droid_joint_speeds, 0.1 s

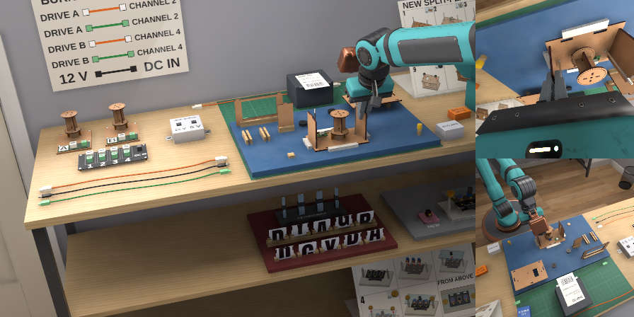R joints -39 -9 116 -9 51 23, 524 334 91, 37 14 -92, -34 94 0, 3. Camera -995 382 808, 86 17 -48, 15 -99 -8

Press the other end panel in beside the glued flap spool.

[-0.01, -0.01, -0.06, 0.01, 0.07, 0.00, 1.00]
